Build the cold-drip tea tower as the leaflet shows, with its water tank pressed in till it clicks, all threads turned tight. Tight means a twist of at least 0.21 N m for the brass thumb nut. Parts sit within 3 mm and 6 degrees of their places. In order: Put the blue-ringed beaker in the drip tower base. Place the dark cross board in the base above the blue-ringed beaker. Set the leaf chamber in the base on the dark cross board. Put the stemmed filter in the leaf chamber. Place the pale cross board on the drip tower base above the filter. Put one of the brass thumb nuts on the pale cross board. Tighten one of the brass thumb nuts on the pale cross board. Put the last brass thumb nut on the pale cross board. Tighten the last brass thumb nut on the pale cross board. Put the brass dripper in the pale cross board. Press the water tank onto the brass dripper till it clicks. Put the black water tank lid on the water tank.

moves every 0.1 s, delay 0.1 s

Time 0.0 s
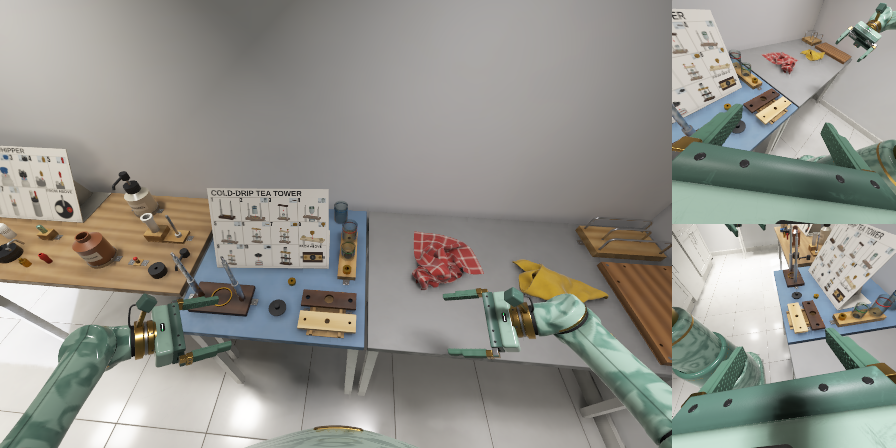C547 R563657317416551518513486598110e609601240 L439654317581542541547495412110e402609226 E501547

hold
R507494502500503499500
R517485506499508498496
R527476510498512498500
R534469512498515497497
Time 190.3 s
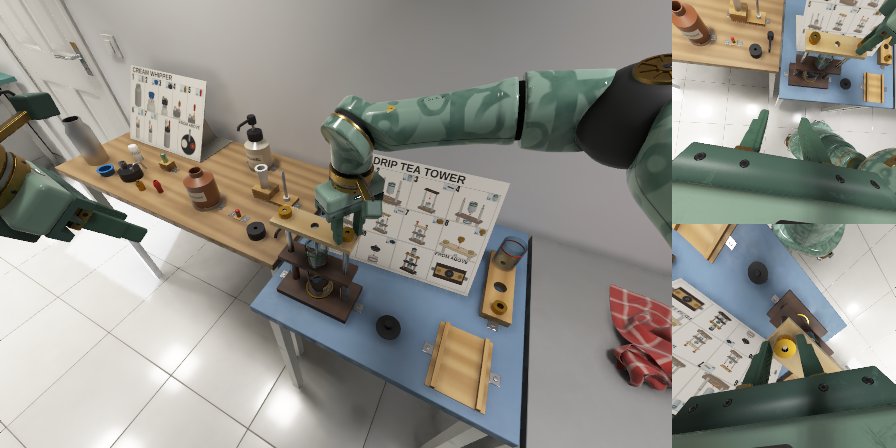C545 R506605342499600499414499449035e569529311 L430573319529587540582499442042e364537245 E496545

R500499499500500500500
hold
R501499500500503500500
R501499500500516500500
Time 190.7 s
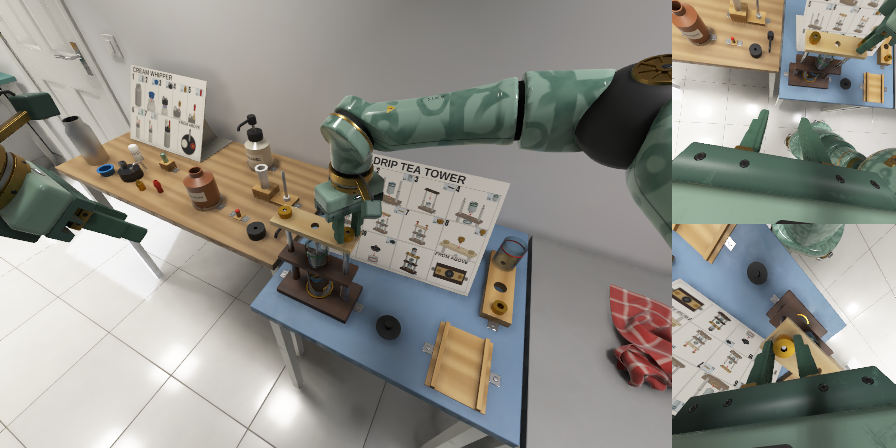C545 R506605342499600499414499449027e569529311 L430573319529587540582499442042e364537245 E496546

R501499500500532500500
R501499500500545500500
R501499500500553500500
R501499500500555500500
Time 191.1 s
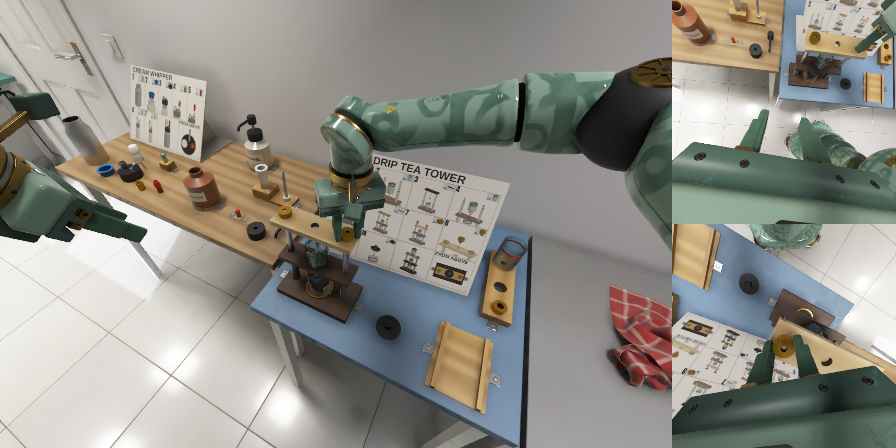C545 R506605342499600500401499488027e569530311 L430573319529587540582499442042e364537245 E496545

R501499500499556500500
R501499500499556500500
R501499500500556500500
R501499500500556500500
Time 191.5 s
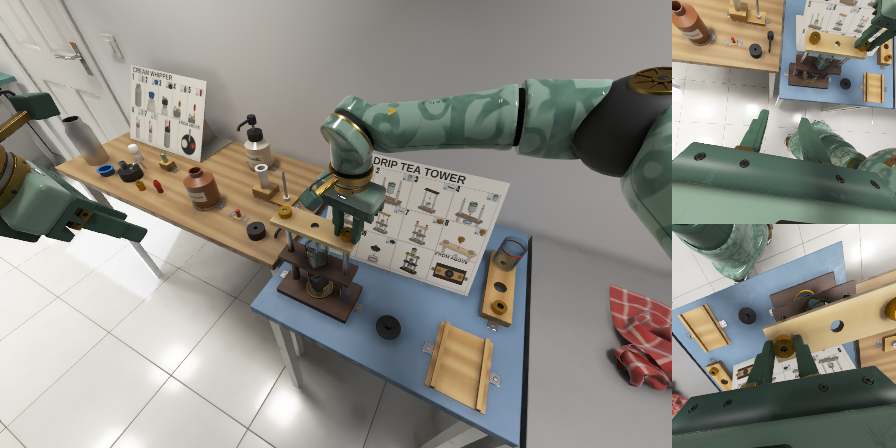C545 R506605342499600499423500564027e569532311 L430573319529587540582499442042e364537245 E496545

R501499500500557500500
R501499500500557500500
R501499500500556500500
R501499500500556500500
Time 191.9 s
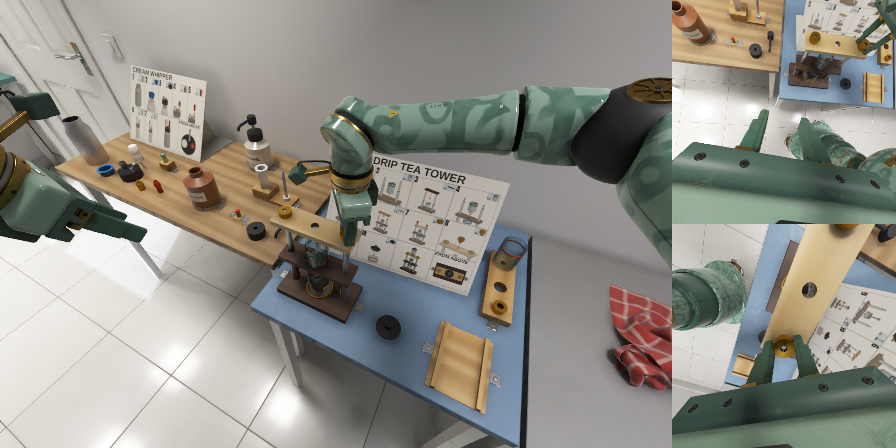C545 R506605342499600500495500600027e570534311 L430573319529587540582499442042e364537245 E496545

R501499500500556500500
R501499500499556500500
R501498501499556500500e501511500
R501498501500556500500
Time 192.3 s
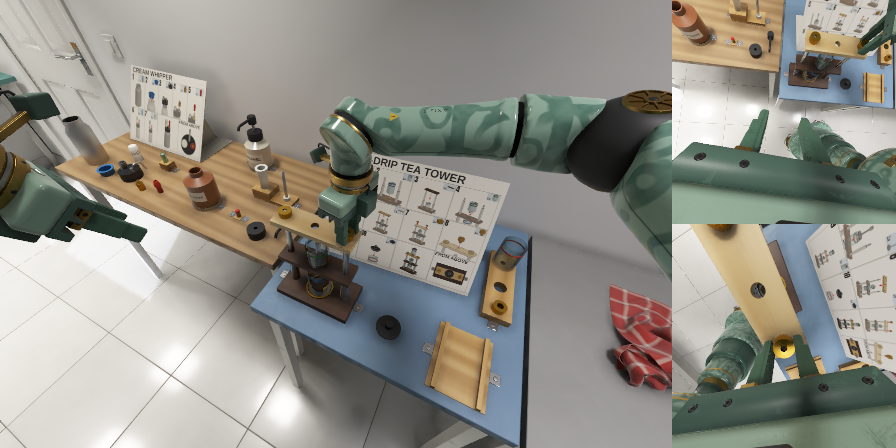C545 R506605342500600500570500572027e571537311 L430573319529587540582499442042e364537245 E496545

R501498501500557500500
R501498501500557500500
R501498501500556500500
R501498501500556500500
